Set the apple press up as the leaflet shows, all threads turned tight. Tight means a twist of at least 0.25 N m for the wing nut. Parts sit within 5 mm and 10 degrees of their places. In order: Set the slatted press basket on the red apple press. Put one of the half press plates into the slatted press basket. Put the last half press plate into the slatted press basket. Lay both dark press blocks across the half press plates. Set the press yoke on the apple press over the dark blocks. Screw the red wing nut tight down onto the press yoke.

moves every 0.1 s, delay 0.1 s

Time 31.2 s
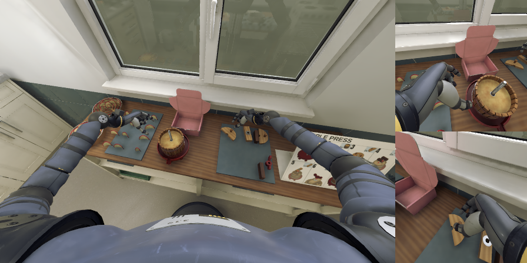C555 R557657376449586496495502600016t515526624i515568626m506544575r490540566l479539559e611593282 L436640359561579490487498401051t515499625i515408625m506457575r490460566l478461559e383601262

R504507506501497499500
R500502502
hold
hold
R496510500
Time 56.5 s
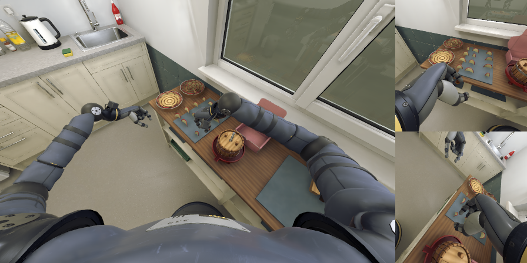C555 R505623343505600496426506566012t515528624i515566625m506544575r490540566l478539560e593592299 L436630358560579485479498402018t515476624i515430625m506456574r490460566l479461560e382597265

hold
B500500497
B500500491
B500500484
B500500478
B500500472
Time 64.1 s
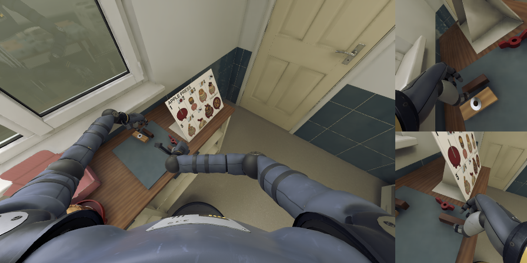C555 R468670339459587529559500581018t515524624i515570625m506544575r490540566l478539560e551610294 L413670377500600500442500419018t515476624i515430625m506456574r490460566l479461560e396601283

R500515500e496508489 L501516499
R501507499e498505493 L501507499
hold
hold
hold
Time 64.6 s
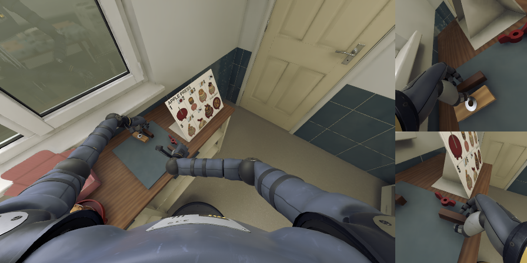C555 R467676339459587529559500581018t515524624i515570625m506544575r490540566l478539560e547614290 L413675378500600500443500418018t514476624i515430625m506456574r490460566l479461560e399603285

hold
R501500501
R501501502
R500501502
hold
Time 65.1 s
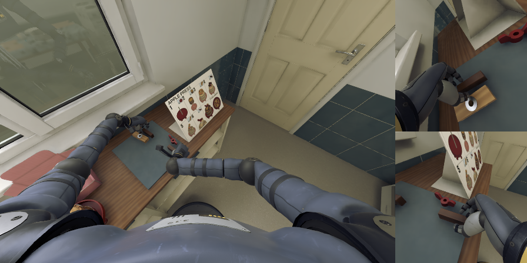C555 R467676340459587529559500581018t515524624i515570625m506544575r490540566l478539560e548613290 L413675378500600500443500418019t515477624i515430625m506456574r490460566l479461560e399603285

hold
Lt501501500
Rt500506500i499497500 Lt501495500i500504500
Lt500495500i500505500
Rt500506500i500496500 Li500505500
Rt500505500i500496500 Lt500496500i500505500
Rt500504500i500496500 Lt500497500i500505500
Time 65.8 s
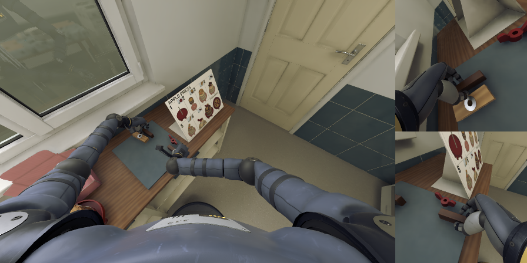C555 R467676339459587529559500581012t515529625i515567625m506544575r490540566l478539560e548613290 L413676377500600500443499418012t515472624i515434625m506456574r490460566l479461560e400603284

Rt500505500i500496500 Lt500496500i500505500
Rt500501500i500499500 Lt500496500i501506500
Rt501508497i501492498m500500499r500500499l501500499 Lt500496499i501506498
Rt502516494i503484495m500500497r500500497l501500497 Lt501487496i502513495m500500497r500500498l500499498
Rt503522491i504478492 Lt502479492i503520491r500500497l501500497
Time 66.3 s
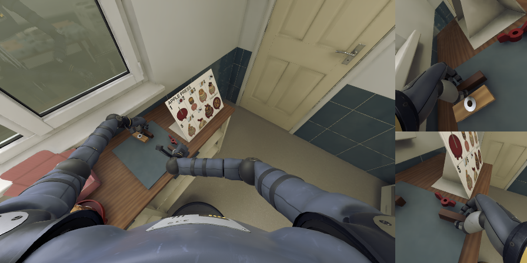C555 R467676340459587529559500581007t515532625i515564625m506544574r490540566l478539560e548613290 L413676377500600500443500418008t515470625i516438626m506456574r490460566l479461560e400603284

R500498500t502521492m500500497r500500497l501500497 L500498500t502477492i503520492m500500497l501500497
R500490500i503478491m500500497r500500497l501501497 L500489500i504521492m500500497r500500497l501499497
R502480499m500500497 L499479499m500500497r500500497l501500498
R509472495500496500500m500500497r500500497l500500498 L495468494500496500500t503478492m500500497l500500498
R518468492500490500500i504479492m500500497r500500497l500500498e537491513 L493459488500492500500m500500497r500500497l500500498
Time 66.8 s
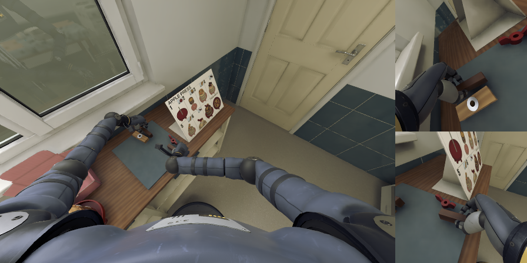C555 R468672339459587529559500581005t515534624i515563625m507544570r490540561l479540555e549613290 L413672377500600500443500418006t514469624i517440625m506456570r490460562l479460555e398602283

R532469495500484500500e555483516 L502449484500489500500
R540472498500480500500m500500497r500501497l500501498e565477513 L513444481500487500500t504478492m500500497r500499497l500499498
R532475500500482501500e553477510 L521444477500485499500
R517478500500486501500m500500497 L523449474500485499500t505479492m500500497r500499498l500499498
R505487500500492500500 L518461476500488499500
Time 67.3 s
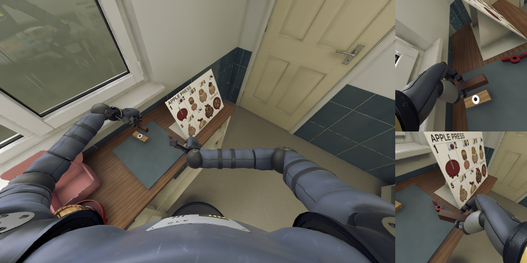C555 R482656337453586517535500594005t515534624i516563625m507544565r490541557l479540552e575604297 L415645368499600500461500408005t514468624i518439625m506456565r490459558l479460553e382596270

R500495500m500501498r499501499l500501499 L511473482500491499500
L506487490m500499499r499499499l500499499
hold
Rt503521493r500502499 L501500500499500500500
Lt505479492r500498499
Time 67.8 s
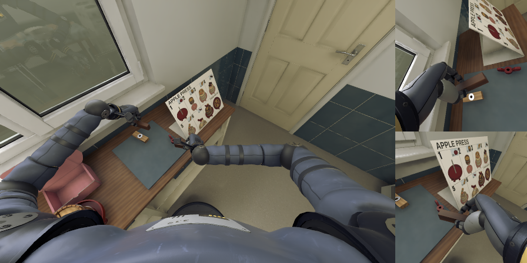C555 R484653337452587514528500596005t515534624i516563625m507545563r490541556l478541551e580601298 L421633360500600501474501403006t515468624i518439626m506455563r490458556l478458551e378593265

hold
hold
hold
hold
R500500499
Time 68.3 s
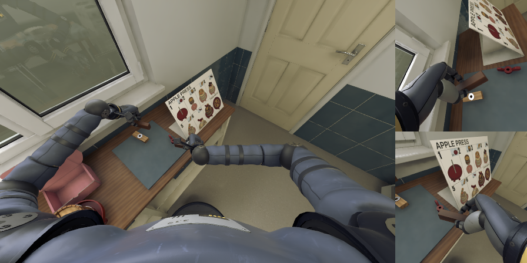C555 R484653337452587514528500596005t515534624i516563625m507545563r490543556l478541551e580601298 L421633360500600500474500403006t517468624i518439626m506455563r490457555l478458551e378593265

hold
hold
R500500500
hold
Rt504521492 B500500502
B500500509
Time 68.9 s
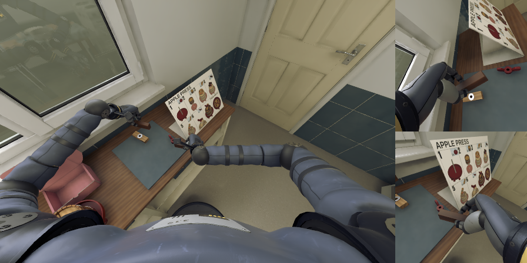C555 R484653337452586514528500596005t515534624i516563625m507545563r490543556l478541551e580601298 L421633360500600500474500403006t517468624i518439626m506455563r490457555l478458551e378593265

B500500520
R499500500 B500500531
B500500541
R498499499 L498500499 B500500550
B500500558
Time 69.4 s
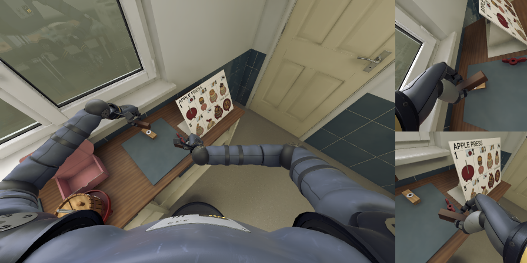C555 R483653337452586514528500596005t516534624i516563625m507545563r490543556l478541551e581601296 L421633360500600500474500403006t517468624i518439626m506455563r490457555l478458551e379593268

B500500565
L500499499 B500500570
B500500575
R499500500 B500500578
B500500580
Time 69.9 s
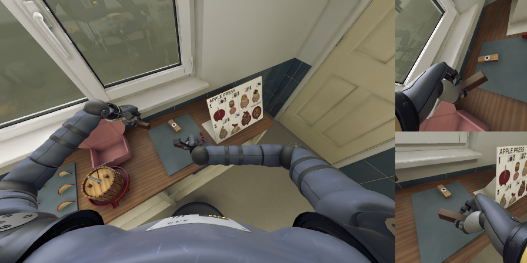C555 R483653336452586514528500596005t516534624i516563625m507545563r490543556l478541551e579602298 L421633360500600500474500403006t517468624i518439626m506455563r490457555l478458551e378593265

B500500580
L500500499 B500500579
B500500576
B500500572
Lt504479493i501522491 B500500567
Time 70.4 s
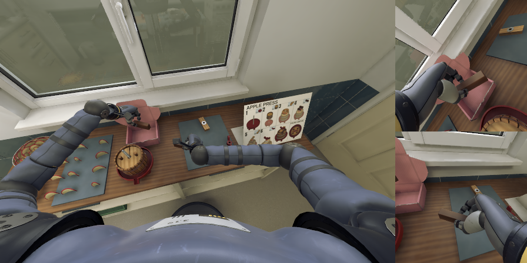C555 R483653337452587514528500596005t516534624i516563625m507545563r490543556l478541551e581602296 L421633360500600500474500403006t517468624i518439626m506455563r490457555l478458551e379593268

B500500561
L501499500 B500500553
B500500544
R502500500 B500500534
L502500501 B500500524
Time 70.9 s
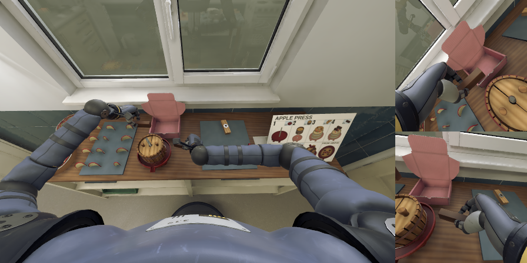C555 R483653337452587514528500596005t516534624i516563625m507545563r490543556l478541551e580602297 L421633360500600500474500403006t520468624i515439625m506455563r490457555l478458551e379593267

Lt500479492 B500500514
R502499500 L502500501
hold
hold
R500500500 Lt499479492
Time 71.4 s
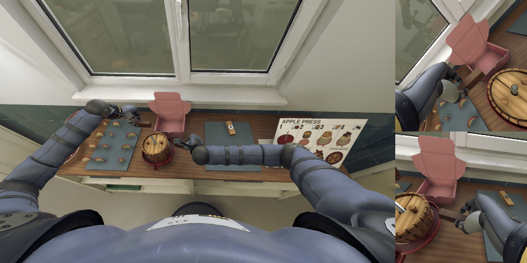C555 R484653337452587514528500596005t516534624i516563625m507545563r490543556l478541551e580602298 L421633360500600500474500403006t520468624i515439625m506455563r490457555l478458551e378593265

hold
hold
L510502491500495500500
L521506482501489500500
L529509474501485499500t499479492
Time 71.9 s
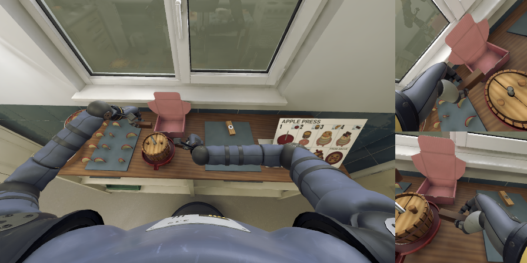C555 R484653337452587514528500596005t516534624i516563625m507545563r490543556l478541551e580602298 L424634357500600500479500402006t518468624i515439625m506455563r490457555l478458551e379594265

L532509472501483499500
L525510478501486499500
L514510488501492500500
L506507495500497500500
hold
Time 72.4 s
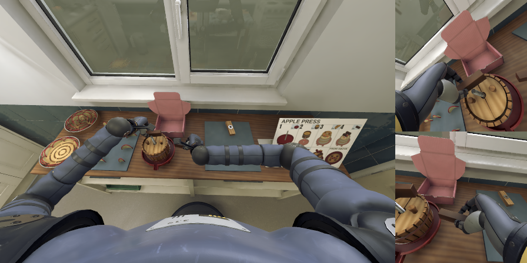C555 R484653337452586514528500596005t516534624i516563625m507545563r490543556l478541551e579602298 L436639347501600502502502400006t517468624i515439625m506455563r490457555l478458551e384603260

hold
hold
L500500500499502499500
L500501500499504499500
L500502500499505498500t500479493i504522491
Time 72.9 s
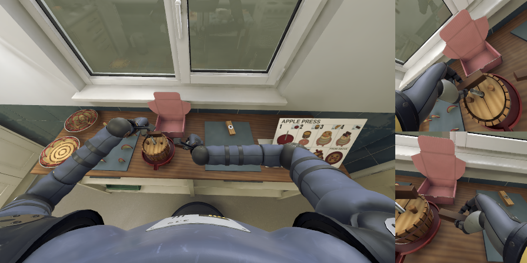C555 R484653337452586514528500596005t516534624i516563625m507545563r490543556l478541551e579602298 L436639347502600501500501400006t517468624i515439625m506455563r490457555l478458551e384603260

L500502500499506498500
L500504500499505499500
L500508500499503499500
L501513500499502499500
L501514500
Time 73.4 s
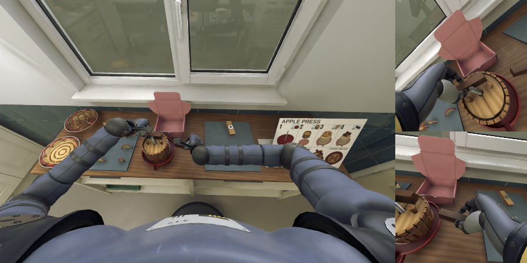C555 R484653337452586514528500596005t516534624i516563625m507545563r490543556l478541551e580602298 L436642347504600499492499400006t515468624i515439625m506455563r490457555l478458551e383602259

L500512500
L500508499
hold
L500501500
hold
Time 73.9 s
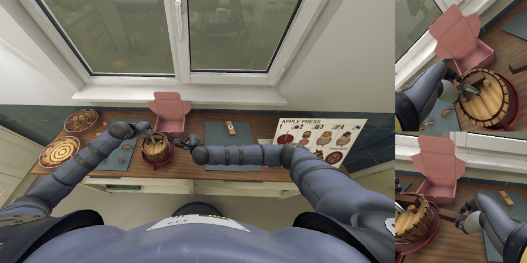C555 R484653337452586514528500596005t516534624i516563625m507545563r490543556l478541551e580602298 L437647347504600499492499400006t514468624i515439625m506455563r490457555l478458551e384603258

Rt504521492
hold
L500500500500499500500
L500499500500497500500
L500499500500497500500
L500499501500497500500
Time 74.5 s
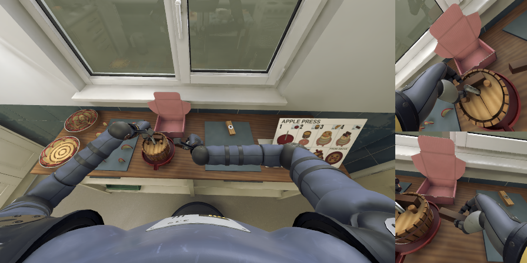C555 R484653337452586514528500596005t518534624i516563625m507545563r490543556l478541551e580602298 L437647347504600499494499400006t514468624i515439625m506455563r490457555l478458551e384604258

L501499500500497500500
L501498500500497500500
L501498500500497499500t503478492
L500499501500497499500
L500501500500498500500
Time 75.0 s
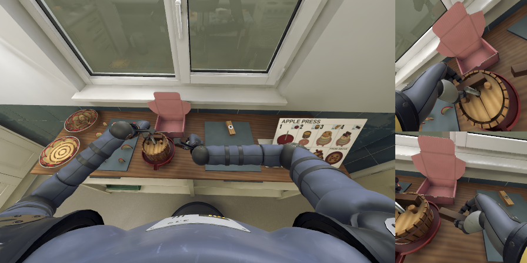C555 R484653337452586514528500596005t518534624i516563625m507545563r490543556l478541551e580602298 L437646347505600499499499400006t514468624i516439625m506455563r490457555l478458551e386605258

L500502500500498500500
hold
L500501500
hold
hold
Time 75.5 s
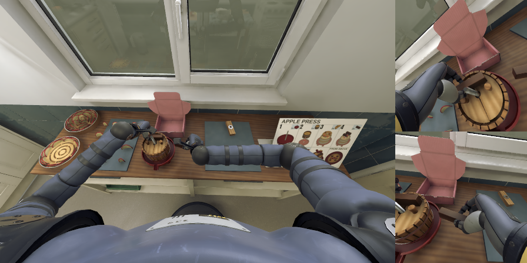C555 R484653337452586514528500596005t518534624i516563625m507545563r490543556l478541551e580602298 L437647347505600499502499400006t514468624i516439625m506455563r490457555l478458551e386606258

Rt501521492 Lt503483494i503517494
Lt501494498i501506498
Lt500501500i500499500
Lt500502500i500498500
Lt500503500i500497500
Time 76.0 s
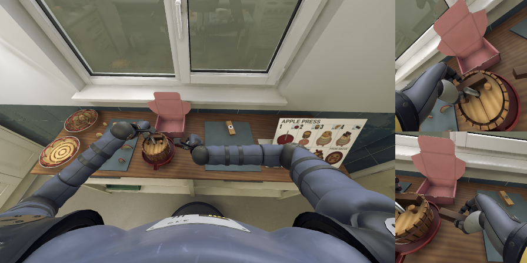C555 R484653337452586514528500596005t517534624i516563625m507545563r490543556l478541551e580602298 L437647347505600499502499400009t515470624i516438625m506455563r490457555l478458551e386606258

Lt500504500i500496500
Lt500504500i499496500m500502503r500502504l500502504
Lt500502500m500502507l500501503
R499498500 L500498500m500502508r500502507l501502506
R495488497500499500500 L500491499m500500504r500500504
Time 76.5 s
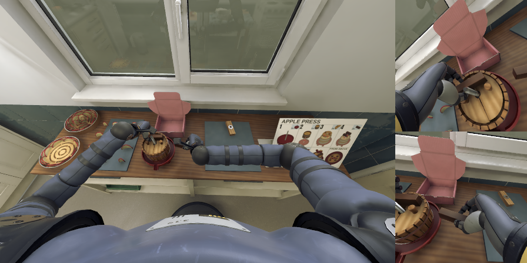C555 R484653337452587514528500596005t517534624i516563625m507545563r490543556l478541551e580602298 L437647347505600499502499400014t515474624i515432626m506457567r490459559l478459554e386606258

R488476493500497500500 L500484501500501501500m500500502r500500502l500500503
R478466489500495500500e487491512 L501482511500505503500m500500502r500500502l500500502
R467463486500492500500e477490516 L503484523500509506500r500500502l500500502
R454474489500490501500e466492515 L509491537501514509500m500500502
R446489495500489501500e459495512 L515495546501517511500m500499502r500500502
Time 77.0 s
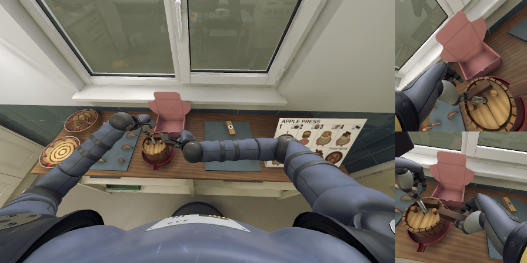C555 R472638332450586509519500598005t517534624i516563625m507545563r490543556l478541551e574598303 L437639354499600499492499400014t515474624i515432626m506458572r490459564l478460558e387603265

R447496503500489501500e458495509 L518486541502519512500
R453498509500490501500e463493507 L519477529504519512500r500501501l501501501
R468501508500494501500 L515478518504515509500m500499501r500501501
R483505504500497501500 L510485510503511506500
R494505501500498500500 L505493504502506503500
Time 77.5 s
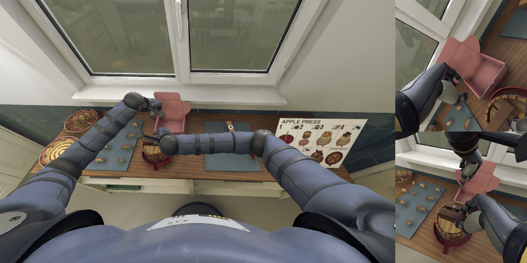C555 R448637333449586501503501600005t517534624i516563625m507545563r490543556l478541551e554596307 L445632371480598507462499408015t515474624i515432626m507457573r490460566l479461560e395600284

R499502501
L500500500
hold
hold
R501502499501498500500
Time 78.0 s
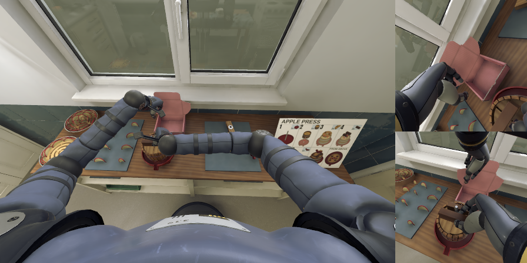C555 R447638333449586500501501600005t517534624i516563625m507545563r490543556l478541551e553596307 L446630372479597509459500409015t515474624i515432626m507456574r490460566l479461560e396599285

R501504499502497500500
R501509500501497500500
R501513500
R500515500
R500514499501500500500
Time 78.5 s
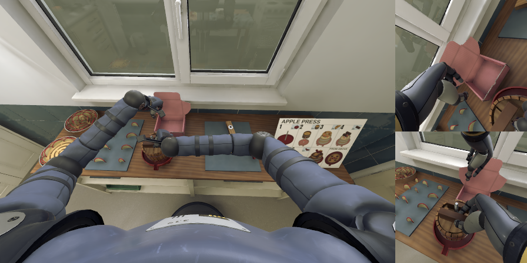C555 R447643333449586499498499600005t517534624i516563625m507545563r490543556l478541551e554597306 L446630372479597509459500409015t515474624i515432626m507456574r490460566l479461560e396599285

R500511499e499502499
R500508500500500500500e499500500
hold
hold
hold
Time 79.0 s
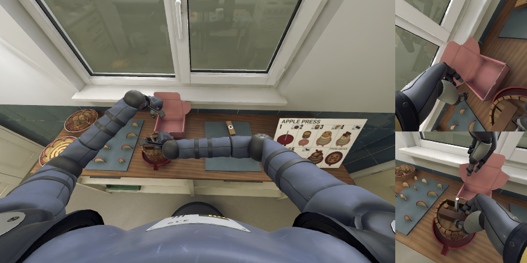C555 R447647333449586500497499600005t517534624i516563625m507545563r490543556l478541551e553599305 L446630372479597509459500409015t515474624i515432626m507456574r490460566l479461560e396599285

Rt500511497i501489497
Rt501500500i500499500
Rt500498500i500501500
Rt500497500i500503500
Rt500497500i500504500
hold
Rt500496500i500501500m500499503r500499502l500499501
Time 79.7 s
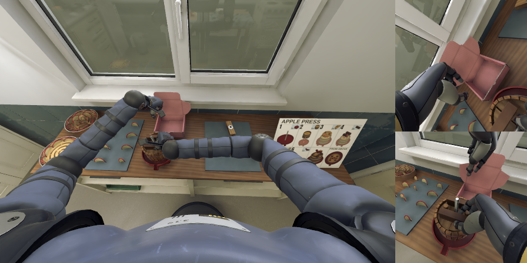C555 R447647333449586500497499600011t517530625i516566625m507545563r490543556l478541551e553599305 L446630372479597509459500409015t515474624i515432626m507456574r490460566l479461560e396599285

Rt499496500m500499507r500497503l501497503
Ri499499500m500498507r500498506l501498505
Rt499498500i499500500m500499507r500499504
R500495500t499499500m500500502
R500487500m500500502r500500502l500501503
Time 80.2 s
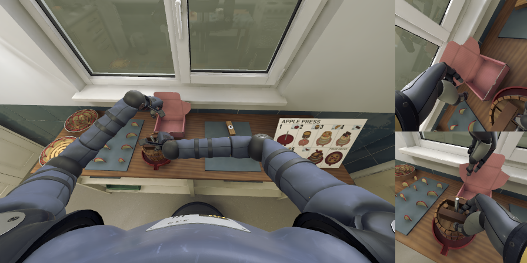C555 R447647333449586500497499600015t516526625i516568625m507543570r490541561l479539555e553599305 L446630372479597509459500409015t515474624i515432626m507456574r490460566l479461560e396599285

R505479500500501500500m499500502r500500502
R513475500500502500500r500500502l500500503
R519476499500503500500r500500502e516491507
R521481499500503500500m500501501r500500502
R515487499500502500500r500500502
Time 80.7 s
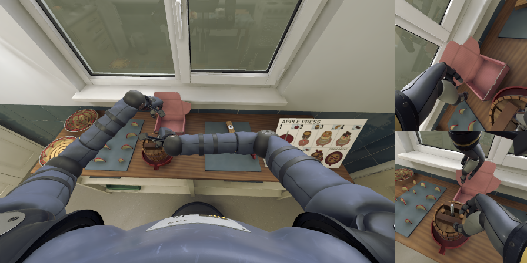C555 R452637333449586501500499600015t516526625i515568626m506543573r490541564l478539559e558595307 L446630372479597509459500409015t515474624i515432626m507456574r490460566l479461560e396599285

R507494500
R501499500
hold
hold
hold
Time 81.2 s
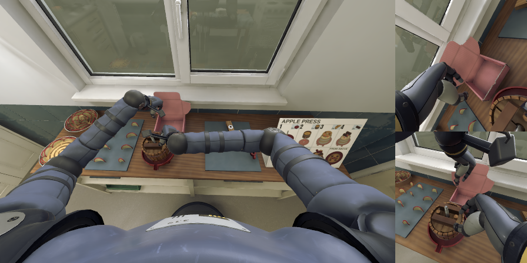C555 R456633333449586502502499600016t516526625i515568626m506544574r490541566l478539559e561594308 L446630372479597509459500409015t515474624i515432626m507456574r490460566l479461560e396599285

B500500499
B500500492
B500500478
R501500501 L502500500 B500500461
R503500501 L503500501 B500500448
R503500501500501500500 B500500438
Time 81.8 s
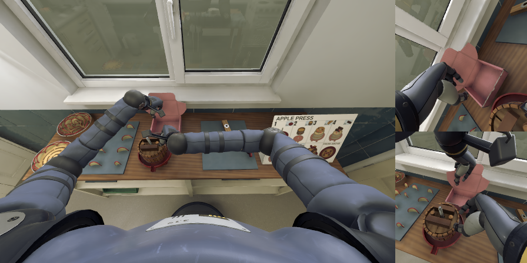C555 R456633333449586502502499600016t516526625i515568626m506544574r490541566l478539559e562594308 L446630372479597510459500409015t515474624i515432626m507456574r490460566l479461560e396599285

R502499500 L502499500 B500500432
B500500429
B500500430
L500500500 B500500436
B500500445
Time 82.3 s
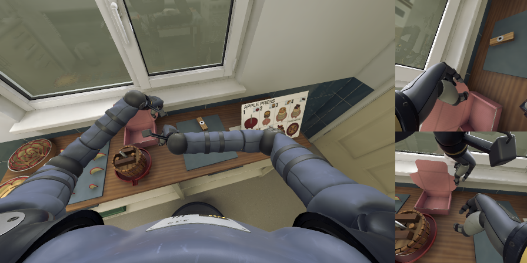C555 R456633333449586503503499600016t516526625i515568626m506544574r490541566l478539559e561594308 L447630372479597509459500409015t515474624i515432626m507456574r490460566l479461560e396599285

B500500456
B500500470
R498500499 L498500499500500500500 B500500487
L497500499
hold
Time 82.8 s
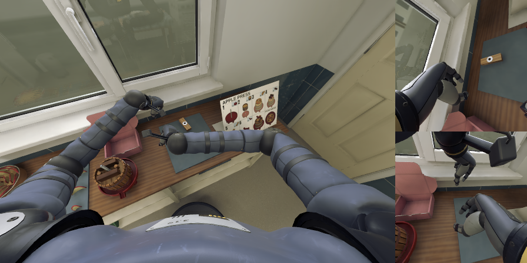C555 R456633333449586503503499600016t516526625i515568626m506544574r490541566l478539559e561594308 L446630372478597509459499409015t515474624i515432626m507456574r490460566l479461560e396599285

hold
hold
R501500500
hold
hold
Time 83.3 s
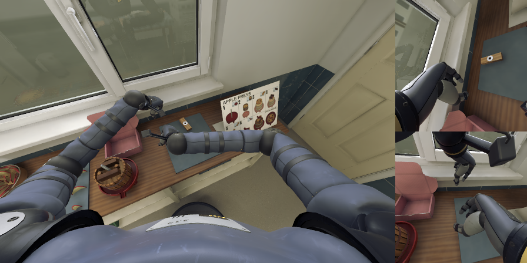C555 R456633333449586503503499600016t516526625i515568626m506544574r490541566l478539559e561594308 L446630372478597509459500409015t515474624i515432626m507456574r490460566l479461560e396599285

R514506496502506500500t500498500i500502500 L509509504501504502500t500503500i500498500
R530512492504512501500t500491500i500509500 L519519509502509504500t500511500i500489500
R546519488505517501500e526520481 L531528514504513506500
R556522487506520501500e531520477 L539535518505516507500
R561524490505519502500e539516475 L542539519506518508500
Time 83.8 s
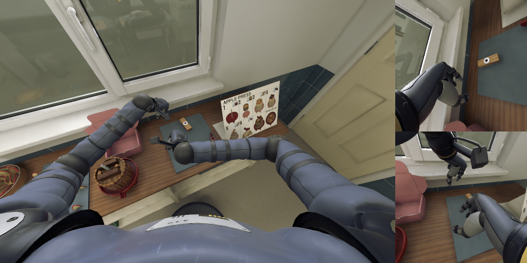C555 R468638331450585515519494598025t515519625i515575626m506544574r490541566l478539559e568600303 L453637376475596515448500414027t515482624i515424626m507456574r490460566l479461560e401601288

R562523495504515503500e546509474 L540540519507518508500
R562522504501509504500e554497476 L540540519507518507500
R562520511497505505500e558485479 L538538518507518506500
R562516521490504505500e554475485 L531530515506514504500
R559513527485505502500e544469492 L521521510505510503500
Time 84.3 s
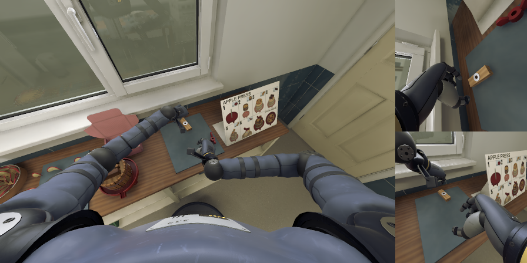C555 R501650331450581529541493591029t515517625i515577626m506544574r490541566l478539559e594601290 L475659387470589534423499436031t515485624i515421626m507456574r490460566l479461560e419605295

R549510528482511498500e523474503 L510511505
R538507526480518493500e502483513 L502503502502502500500
R526506522481521490500e485493520
R517506521484523488500e474499523
R509508522486524486500
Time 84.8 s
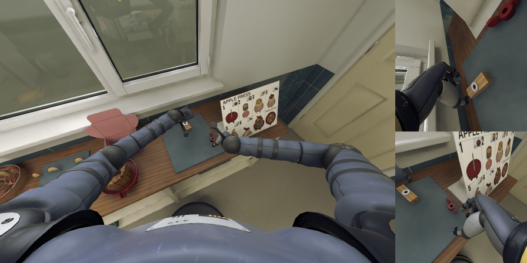C555 R526655344459590513563517575029t515517625i515577626m506544574r490541566l478539559e603590292 L481664390471586542418500443031t515485624i515421626m507456574r490460566l479461560e424605297

R503508523488524485500
R494509527490523484500
R486511530492522484500
R484510527493518486500
R487507520495513489500
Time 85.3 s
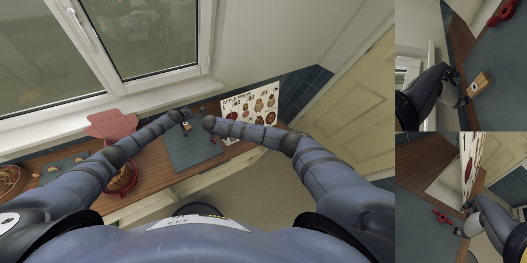C555 R527661358489599504592509537029t515517625i515577626m506544574r490541566l478539559e576593306 L480664390471586542418500443031t515485624i515421626m507456574r490460566l479461560e424605297

R493503511498507493500
hold
hold
hold
R500512500 L497511503
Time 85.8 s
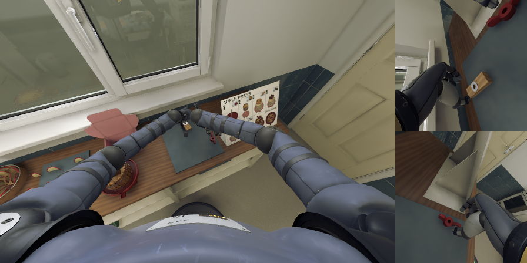C555 R524663363500600500597500525029t515517625i515577626m506544574r490541566l478539559e560593309 L481664390471586542418500443031t515485624i515421626m507456574r490460566l479461560e424605297

R500524500 L494522507
R500531500e487508495 L495529507
R500532500e485507495 L496529506
R501525500 L498523503
R500516499 L499515501500501500500
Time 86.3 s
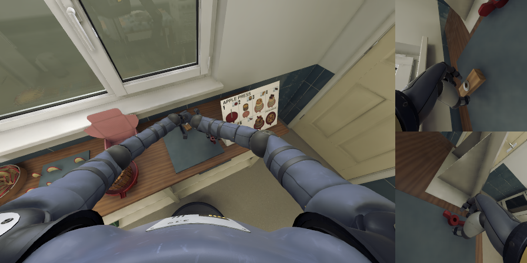C555 R524675363500600500597500526029t515517625i515577626m506544574r490541566l478539559e555596307 L479675393472586542418500443031t515485624i515421626m507456574r490460566l479461560e430606298

R500507499 L500507499
R500501499500500500500 L499502499500500500500
R500499500
hold
Rt500505500i500496500 Lt500495500i500504500
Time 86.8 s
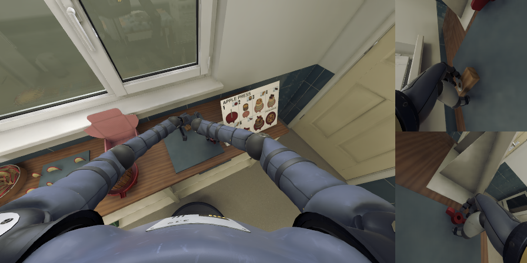C555 R524679363500600500597500526029t515517625i515577626m506544574r490541566l478539559e552598306 L478679393472586542417500444031t515485624i515421626m507456574r490460566l479461560e432606298

Rt500506500i500495500 Lt500494500i500505500
Ri500495500 Li500505500
Rt499505500i499495500 Lt500496500i500506500
Rt499505500i499495500 Lt500496500i500506500
Rt500505500i500494500 Li500506500
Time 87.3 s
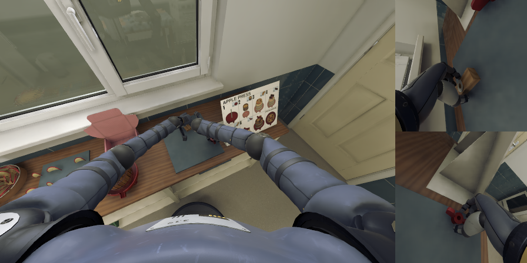C555 R524679363500600500597500526019t515523625i515571626m506544574r490541566l478539559e552598306 L478679393472586542417500444022t515479624i515428626m507456574r490460566l479461560e432606298

Rt500500499i500494500 Lt500496500i500501500
Rt500502499i500498499 Lt501495499i501507498
Rt501511497i502490497m500500499r500500499l501500499 Lt501484496i502517495m500500497r500500497l500500498
Rt502521494i503482494m500500497r500500497l501500497 Lt503475492i504527491l501500497
R500498500t503527491i504476491 L501498500t503472491i504528490m500500497r500500497
